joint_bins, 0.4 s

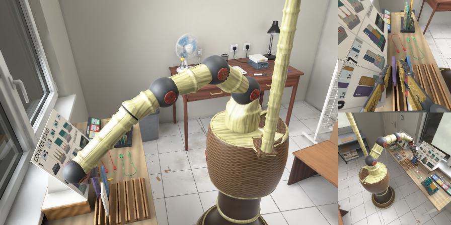R joints -30 52 35 37 -44 77 -54, 739 195 87, 14 -69 -71, -98 -22 1, 24. Torso joints 302. Base. Camera 325 1002 871, 5 -86 -51, -100 -3 -6

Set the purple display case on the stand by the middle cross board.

129 130 130 129 126 123 131 47 128 128 128 128
